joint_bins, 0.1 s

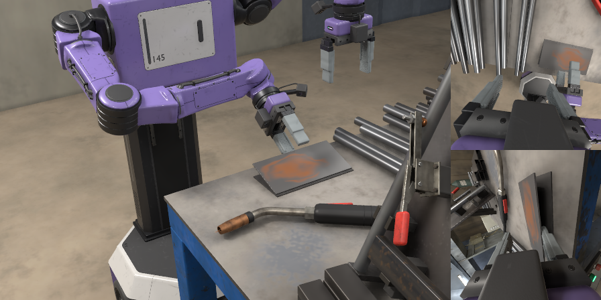R joints 70 4 88 99 -26 116 -36, 512 101 53, 84 1 -55, -55 0 -84, 61. L joints 151 38 31 102 -22 -88 59, 493 251 194, 0 0 -100, 0 -100 0, 94. Torso joints 583. Camera 1442 -517 633, -80 38 -46, 46 89 -7

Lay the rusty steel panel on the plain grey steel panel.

128 127 126 129 126 130 129 164 128 128 128 128 128 128 128 255 128
